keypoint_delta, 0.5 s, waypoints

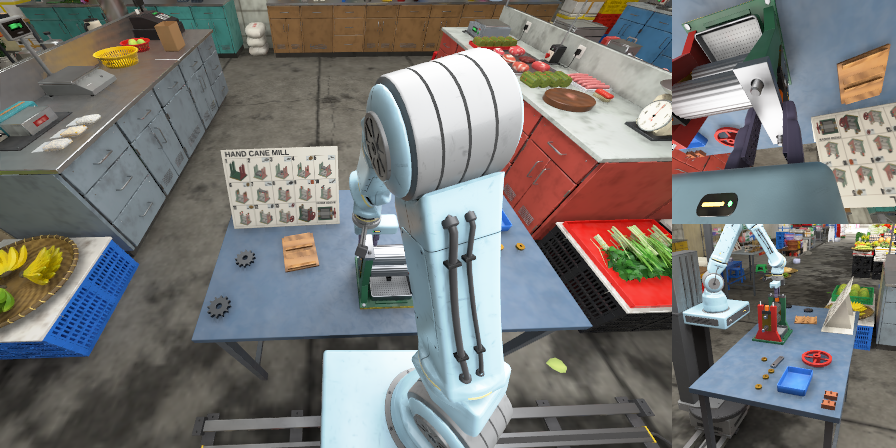R 74 548 409, 0 100 0, -100 0 -3, 25. Base. Head 0 49. Camera 779, 0 76 65, 100 0 0

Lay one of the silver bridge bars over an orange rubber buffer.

R499500500516500500486500500 B500500500
